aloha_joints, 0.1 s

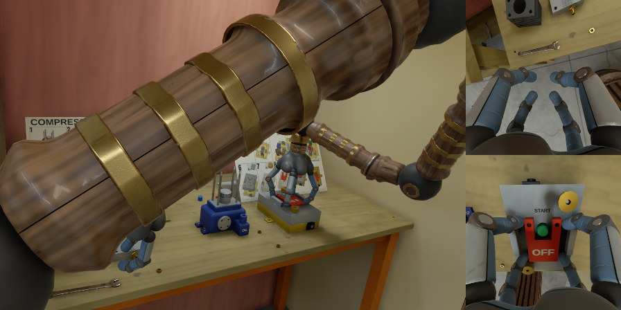R joints 58 28 -60 92 25 -105 154, 644 -387 86, 0 -1 -100, -85 -53 0, 102, tips 0 -62 178, 58 3 178, 3 60 178, -59 -2 178. L joints 87 63 -119 131 -152 79 -19, 531 347 164, 40 9 -91, 27 -96 2, 43, tips 0 31 178, 31 0 179, 0 -31 179, -31 0 179. Torso joints 618. Camera -85 634 601, 69 -66 -29, -66 -74 11
[1.515, 1.092, -2.080, 2.294, -2.645, 1.383, -0.335, 0.22, 0.000, 0.031, 0.178, 0.031, 0.000, 0.179, 0.000, -0.031, 0.179, -0.031, 0.000, 0.179, 1.007, 0.488, -1.051, 1.610, 0.428, -1.837, 2.694, 0.52, 0.000, -0.062, 0.178, 0.058, 0.003, 0.178, 0.003, 0.060, 0.178, -0.059, -0.002, 0.178, 0.618]

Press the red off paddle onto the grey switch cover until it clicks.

[1.515, 1.092, -2.080, 2.294, -2.645, 1.383, -0.335, 0.22, 0.000, 0.031, 0.179, 0.032, 0.000, 0.179, 0.000, -0.032, 0.179, -0.031, 0.000, 0.179, 1.007, 0.487, -1.051, 1.610, 0.428, -1.837, 2.695, 0.57, 0.000, -0.065, 0.179, 0.066, 0.000, 0.179, 0.001, 0.065, 0.178, -0.065, -0.001, 0.179, 0.618]
